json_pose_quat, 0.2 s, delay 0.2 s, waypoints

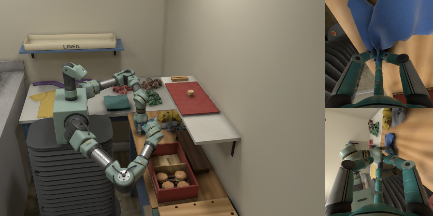R 460 -89 173, 14 94 -31, -41 -23 -88, 29, tips 0 -23 147, 20 12 147, -20 11 147. L 425 81 17, 0 0 -100, 99 17 0, 3, tips 0 9 145, 8 -4 146, -9 -5 146. Base. Camera 127 -1621 1156, 22 85 -49, 97 -22 4
{"right": {"position": [0.460, -0.089, 0.173], "rotation": [0.583, -0.781, 0.212, 0.071], "gripper": 0.029, "thumb": [0.000, -0.023, 0.147], "index": [0.020, 0.012, 0.147], "middle": [-0.020, 0.011, 0.147]}, "left": {"position": [0.425, 0.081, 0.017], "rotation": [0.000, -0.645, -0.764, -0.001], "gripper": 0.003, "thumb": [0.000, 0.009, 0.145], "index": [0.008, -0.004, 0.146], "middle": [-0.009, -0.005, 0.146]}, "base": [0.000, 0.000, 0.000]}

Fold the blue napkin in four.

{"right": {"position": [0.460, -0.089, 0.174], "gripper": 0.030, "middle": [-0.020, 0.012, 0.147]}, "left": {"position": [0.434, 0.093, 0.059], "rotation": [0.001, -0.647, -0.762, -0.001], "gripper": 0.025, "thumb": [0.000, -0.013, 0.131], "index": [-0.022, 0.013, 0.120], "middle": [0.021, 0.012, 0.121]}}
